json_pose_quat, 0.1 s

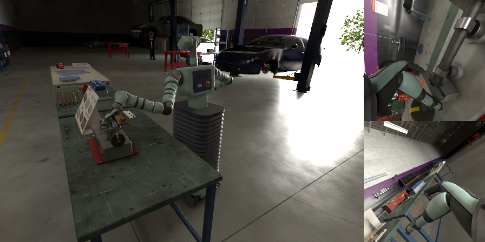R 402 -275 149, 21 98 -5, 98 -20 9, 81, tips 13 -10 103, 18 89 104, 3 90 105. L -58 788 166, -45 9 -89, -21 -98 0, 73, tips 13 7 104, 18 -79 105, 4 -79 105. Base. Camera -1099 1230 666, 66 -64 -38, -69 -72 2
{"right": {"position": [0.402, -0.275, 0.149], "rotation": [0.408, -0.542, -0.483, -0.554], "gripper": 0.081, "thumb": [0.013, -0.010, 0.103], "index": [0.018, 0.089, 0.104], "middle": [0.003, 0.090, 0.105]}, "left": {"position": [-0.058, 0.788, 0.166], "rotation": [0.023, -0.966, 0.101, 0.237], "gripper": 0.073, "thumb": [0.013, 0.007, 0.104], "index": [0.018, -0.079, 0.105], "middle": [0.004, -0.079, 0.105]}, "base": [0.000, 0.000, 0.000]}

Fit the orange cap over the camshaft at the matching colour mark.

{"left": {"position": [-0.057, 0.788, 0.160], "rotation": [0.023, -0.966, 0.101, 0.236], "gripper": 0.059, "thumb": [0.013, -0.012, 0.107], "index": [0.018, -0.063, 0.106], "middle": [0.004, -0.072, 0.104]}}
